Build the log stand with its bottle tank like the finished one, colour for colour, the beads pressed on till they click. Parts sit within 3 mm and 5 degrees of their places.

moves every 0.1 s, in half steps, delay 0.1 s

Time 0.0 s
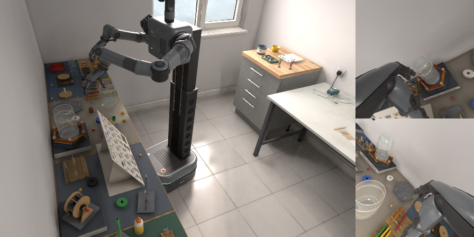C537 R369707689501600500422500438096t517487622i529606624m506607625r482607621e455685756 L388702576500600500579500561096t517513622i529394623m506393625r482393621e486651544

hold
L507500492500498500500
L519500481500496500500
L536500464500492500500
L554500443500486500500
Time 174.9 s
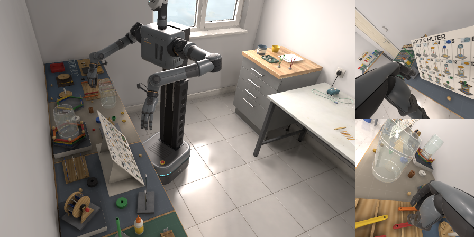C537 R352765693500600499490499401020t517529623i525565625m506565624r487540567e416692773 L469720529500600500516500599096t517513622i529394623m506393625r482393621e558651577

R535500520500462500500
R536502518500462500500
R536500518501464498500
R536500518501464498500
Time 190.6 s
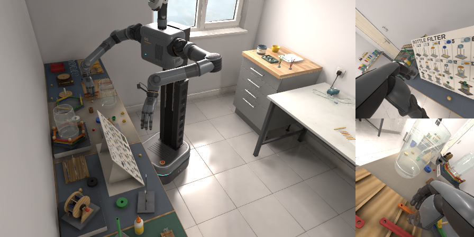C537 R347779683500600500543500410020t517529623i525565625m506565624r487541566e388688758 L469720529500600500516500599096t517513622i529394623m506393625r482393621e558651577

R500510500
R500510500
R500510500
R500510500
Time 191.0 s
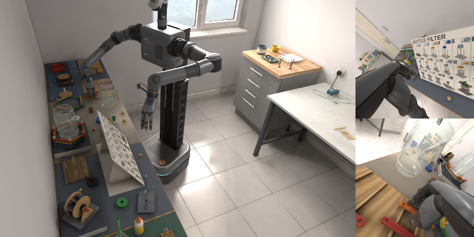C537 R347782683500600500543500410020t517529623i525565625m506565624r487541566e388690757 L469720529500600500516500599096t517513622i529394623m506393625r482393621e558651577

R500510500
R500510500
R500508500e497498498
R499500502e502500501
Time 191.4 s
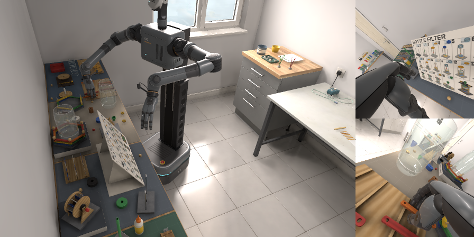C537 R347783683500600500543500410020t517529623i525565625m506565624r487541566e388691756 L470720529500600500516500599096t517513622i529394623m506393625r482393621e558651577

Re503502502
hold
hold
hold
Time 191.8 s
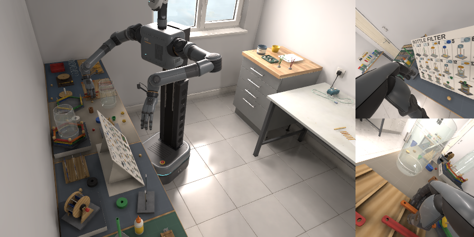C537 R347783683500600500543500410020t517529623i525565625m506565624r487541566e388691756 L469720529500600500516500599096t517513622i529394623m506393625r482393621e558651577

hold
Rt500504500i500496500m500496500
Ri500495500m500495500
Rt500504500i499495500m500495500
Rt500504500i499494500m500495500
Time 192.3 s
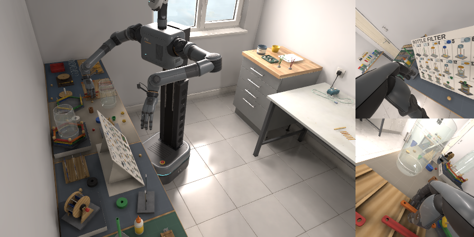C537 R347783683500600500543500410013t517532623i525562625m506561625r487541566e388691756 L470720529500600500516500599096t517513622i529394623m506393625r482393621e558651577

Ri499494500m500495500
Rt500501500i499494499m500495500
Rt501510497i500494498m500496498r500500499
Rt503525490i499489495m500490494r500500497
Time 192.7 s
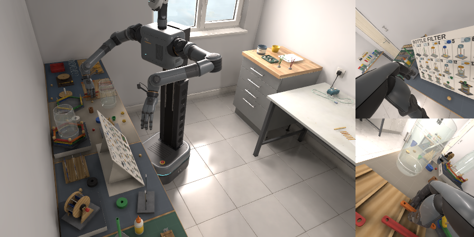C537 R347783683500600500543500410008t516533624i524557625m506557625r487541566e388691756 L470720529500600500516500599096t517513622i529394623m506393625r482393621e558651577

Rt505537482i499483492m500485491
Rt505536482i499482492m500484491r500500497
Ri498480491r500500497
Rm500483490r500500497
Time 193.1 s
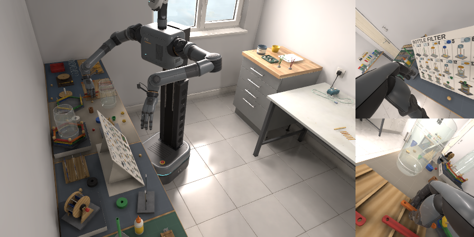C537 R347783683500600500543500410005t516536623i524557625m506557624r487541563e388691756 L470720529500600500516500599096t517513622i529394623m506393625r482393621e558651577

Rr500500497
Rt506535482r500500497
hold
Rr500501498
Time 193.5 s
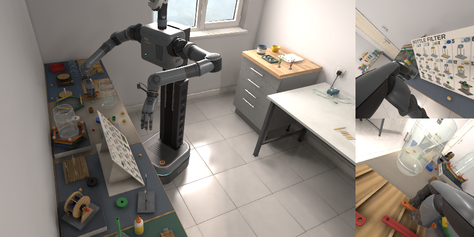C537 R347783683500600500543500410004t516536623i524557625m506557624r487541559e388691756 L470720529500600500516500599096t517513622i529394623m506393625r482393621e558651577

hold
R500494500
R500480500r500501499
R501458498
R499430494
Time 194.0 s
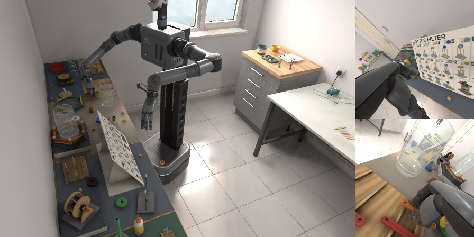C537 R347781683500600500543500410004t516536623i524557625m506557624r487542557e388690757 L469720529500600500516500599096t517513622i529394623m506393625r482393621e558651577

R493420481500494500500
R482436450500482500500
R470462421500474500500
R463484407500470500500
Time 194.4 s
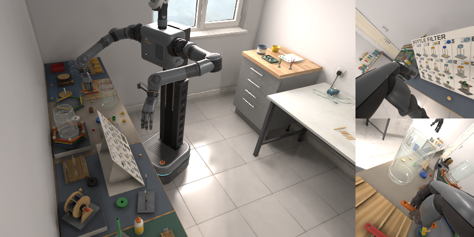C537 R344766676500600500551500414004t516536623i524557625m506557624r486542557e385684757 L470720530500600500516500599096t517513622i529394623m506393625r482393621e558651577

R461496401500468500500
R465500403500468500500
R465500403500468500500
R465500406500470500500
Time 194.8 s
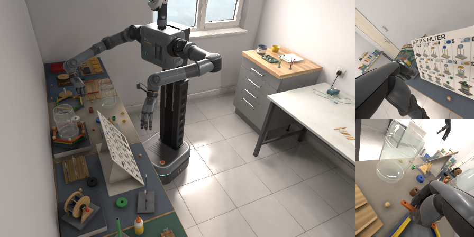C537 R336765655500600500570500429004t516536623i524557625m506557624r486542557e375693735 L469720529500600500516500599096t517513622i529394623m506393625r482393621e558651577

R471504419500474500500
R484516451502484501500
R493522481
R498514499499500502500
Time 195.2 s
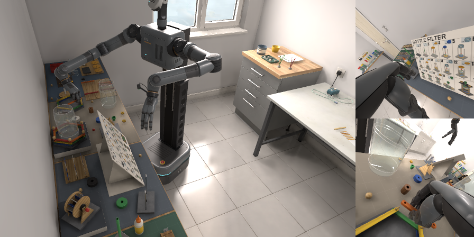C537 R331768641501600501581500441004t516536623i524557625m506557624r486542557e371695710 L469721529500600500516500599096t517513622i529394623m506393625r482393621e558651577

R501504503
Rt507535482
hold
hold
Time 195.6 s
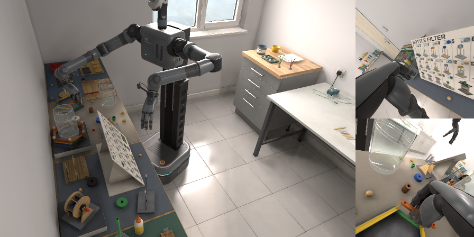C537 R331769641500600500580500441004t516536623i524557625m506557624r486542557e371696709 L469720530500600500516500599096t517513622i529394623m506393625r482393621e558651577

R501504503
R501508506
R502508508
R501508506
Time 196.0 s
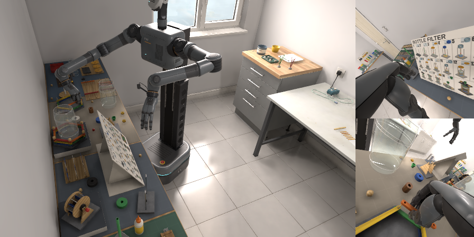C537 R331770641500600500580500440004t517536623i524557625m506557624r486542557e371696709 L469720529500600500516500599096t517513622i529394623m506393625r482393621e558651577

R501510503
R500512500
R500510500
R500512500
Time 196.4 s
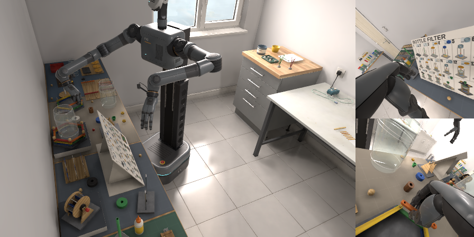C537 R331772642500600500580500440004t517536623i524557625m506556624r486542557e372697709 L470720529500600500516500599096t517513622i529394623m506393625r482393621e558651577

R502512501
R501512503
R501514503
R502514501
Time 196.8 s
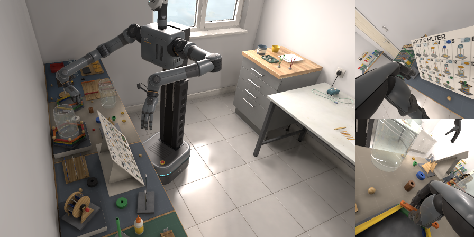C537 R331774642500600500580500440004t517536623i524557625m506556623r486542557e372697708 L470720529500600500516500599096t517513622i529394623m506393625r482393621e558651577

R500500500500500500500m500484492
R499498502
hold
hold
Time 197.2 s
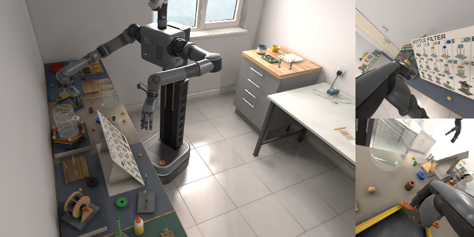C537 R331775642500600499580500441004t517536623i524557625m506556623r486542557e372697707 L469720529500600500516500599096t517513622i529394623m506393625r482393621e558651577

hold
hold
R501500503503504499500
R498500503504508498500
R498502503506510494500
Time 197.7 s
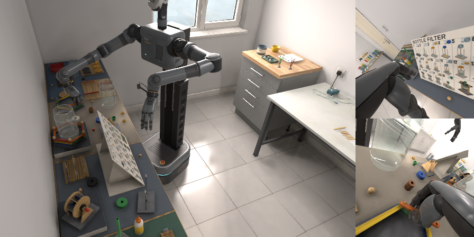C537 R331775642500600500579500439004t517536623i524557625m506556624r486542557e372698708 L469720529500600500516500599096t517513622i529394623m506393625r482393621e558651577

R496504502512510489500
R496508500517506485500
R496508495518504483500
R499506494513502487500
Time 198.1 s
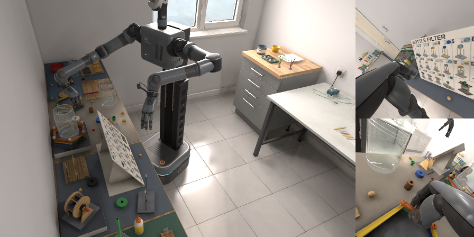C537 R330776642509599509576500434004t517536623i524557625m506556624r486542557e372696700 L469720530500600500516500599096t517513622i529394623m506393625r482393621e558651577

R502502497507500493500
R502500501504498498500
R502500501
hold
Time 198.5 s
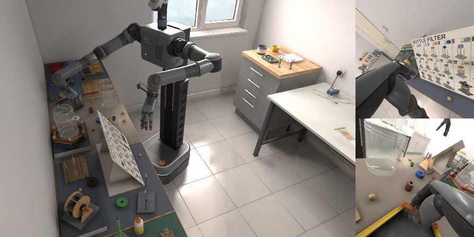C537 R330776642513598515576499435004t517536623i524557625m506556624r486542557e373691684 L469720529500600500516500599096t517513622i529394623m506393625r482393621e558651577

hold
hold
R500498500
R500494500
R500490500
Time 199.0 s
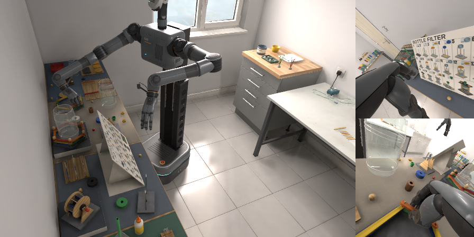C537 R330776642513598515576500435005t517536623i524557625m506556624r486542557e373691684 L469720529500600500516500599096t517513622i529394623m506393625r482393621e558651577

R500488500
R500488500
R501488498
R500490500
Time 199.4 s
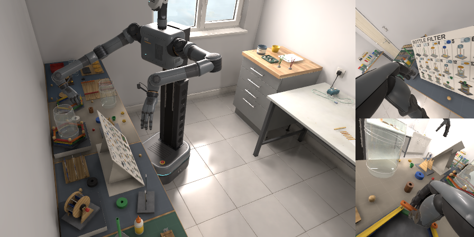C537 R330774642513598515576500435005t517536623i524557625m506556624r486542557e372693689 L469720530500600500516500599096t517513622i529394623m506393625r482393621e558651577

R500490500
R500490500
R502488501
R502488501
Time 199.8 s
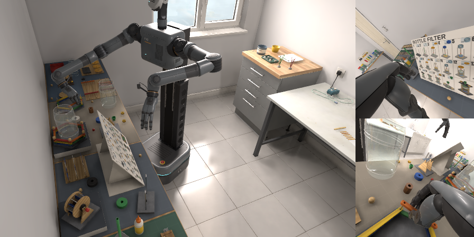C537 R330771642513598515576500435004t517536623i524557625m506556624r486542557e371693692 L470720529500600500516500599096t517513622i529394623m506393625r482393621e558651577

R499490502
R500492500
R501492498
R500494500
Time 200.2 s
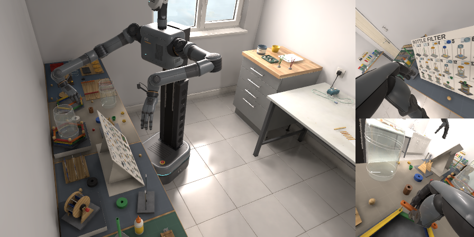C537 R331769642513598515576499435004t517536623i524557625m506556624r486542557e371693695 L469720529500600500516500599096t517513622i529394623m506393625r482393621e558651577

hold
hold
hold
R500500500500498500500
R501500498497492501500
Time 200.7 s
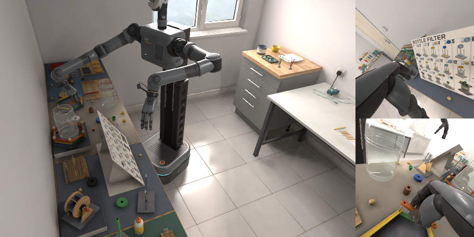C537 R330769642514598515576499435004t517536623i524557625m506556624r486542557e371693695 L469720529500600500516500599096t517513622i529394623m506393625r482393621e558651577

R503502499496484502500
R504502500495480504500
R503500499495484504500
R502500501496490502500
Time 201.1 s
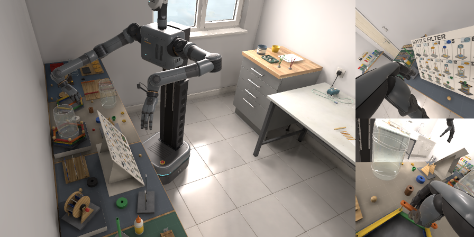C537 R331769642511599513582499443004t517536623i524557625m506556624r486542557e371693694 L469720529500600500516500599096t517513622i529394623m506393625r482393621e558651577

hold
R500502500500498500500
R500500500
hold
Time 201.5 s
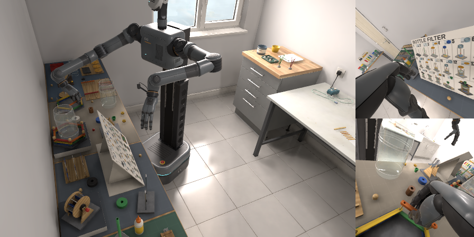C537 R331769642509599512585499447004t517536623i524557625m506556624r486542557e371693693 L469720529500600500516500599096t517513622i529394623m506393625r482393621e558651577

hold
hold
R500504500496500502500
R500508500495502504500
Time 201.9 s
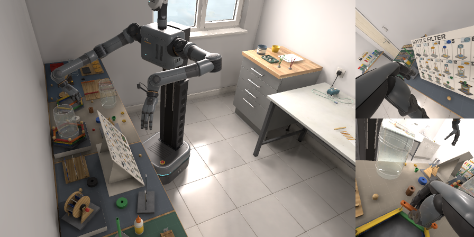C537 R331769642509599512585499447004t517536623i524557625m506556624r486542557e371693694 L470720529500600500516500599096t517513622i529394623m506393625r482393621e558651577

R499508502495502504500
R501508503
R500510500
R501512498
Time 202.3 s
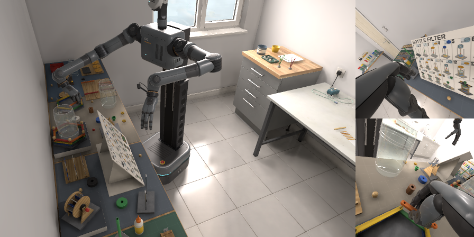C537 R331771642507599509584499446004t517536623i524557625m506556624r486542557e371694697 L469720530500600500516500599096t517513622i529394623m506393625r482393621e558651577

R500512500
R500512500
R499510502
R499510502
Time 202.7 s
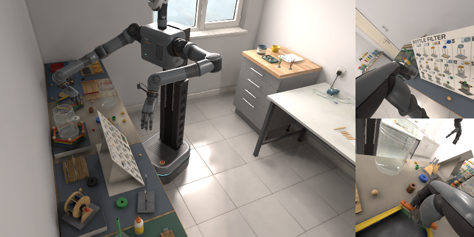C537 R331774642507599509584499446004t517536623i524557625m506556624r486542557e372694694 L470720529500600500516500599096t517513622i529394623m506393625r482393621e558651577

R500512500
R500512500
R500510500
R499508502
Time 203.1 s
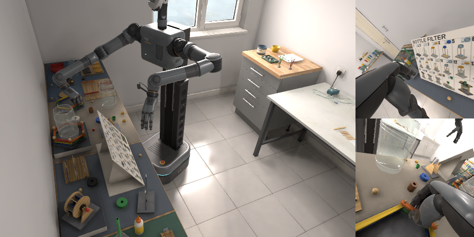C537 R331776642507599509584499446004t517536623i524557625m506556624r486542557e372694691 L470720529500600500516500599096t517513622i529394623m506393625r482393621e558651577

hold
hold
Rt505534482i498479490m500485492
hold
Rt504527488i499484493m500488494
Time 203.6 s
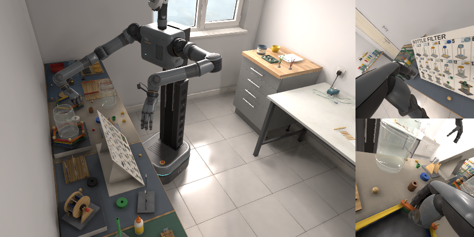C537 R331777642507599509584499446004t517536623i524557625m506556624r486542557e373694690 L470720529500600500516500599096t517513622i529394623m506393625r482393621e558651577

R502502501t501509497i500494498m500496498
Rt500499500i500501500m500501500
Rt500499500
Rt500499500i500501500m500502500
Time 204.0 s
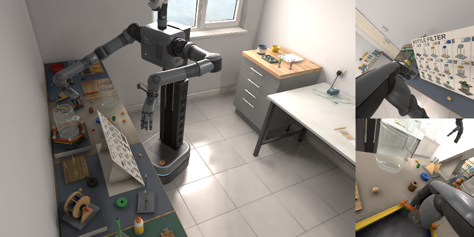C537 R331777642507599509584499446007t517535623i525558625m506557624r486542557e373694690 L470720529500600500516500599096t517513622i529394623m506393625r482393621e558651577

Rt500498500i500502500m500502500
Rt500495500i501506500m500506500r500499502
Rt500494500i501506499r500499505
Rt500497500m500504500r500498506
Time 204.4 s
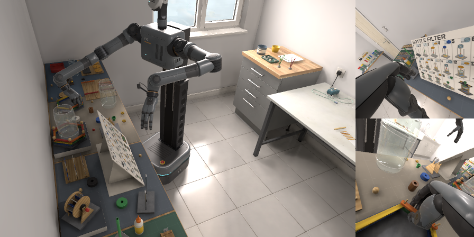C537 R331777642507599509584499446013t517532623i525562625m506561624r487542557e373694690 L469720529500600500516500599096t517513622i529394623m506393625r482393621e558651577

Ri500501500r500499506
Rr500499505
hold
R500496500
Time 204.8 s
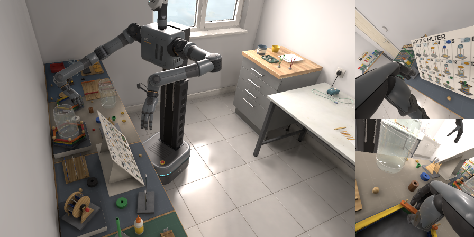C537 R331777642507599509584499446020t517528623i525566625m506565624r487540565e373694690 L469720529500600500516500599096t517513622i529394623m506393625r482393621e558651577

R498482499
R498466503
R498446522499504502500
R497438546499506502500e484490606
